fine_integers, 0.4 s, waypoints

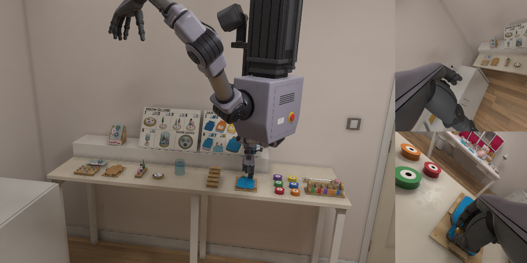R 343 -453 894, 0 0 -100, -59 80 0, 12, tips 16 34 123, 22 62 124, 5 60 124, -11 40 65, -27 38 59. L 293 483 1753, 0 0 -100, -100 0 0, 96, tips 15 12 123, 26 -105 124, 5 -106 125, -16 -106 122, -40 -102 103. Base. Camera -720 1244 1783, 64 -71 -29, -74 -67 2
34316,-45253,89443,9808,-29823,56,1168,1575,3432,12310,2177,6151,12423,500,6048,12429,-1129,3980,6533,-2712,3792,5874,29314,48345,175298,22214,-22212,2,9600,1500,1199,12308,2592,-10543,12443,500,-10620,12530,-1612,-10638,12166,-3973,-10203,10318,0,0,0

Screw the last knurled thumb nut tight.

34265,-45176,89362,4387,-31071,79,0,1865,6469,10929,2064,4702,11891,500,4501,11693,-1136,4020,6100,-2717,3791,5445,29313,48351,175308,22213,-22213,0,9600,1500,1194,12310,2592,-10540,12445,500,-10616,12531,-1612,-10637,12166,-3972,-10202,10319,72,-31,-6
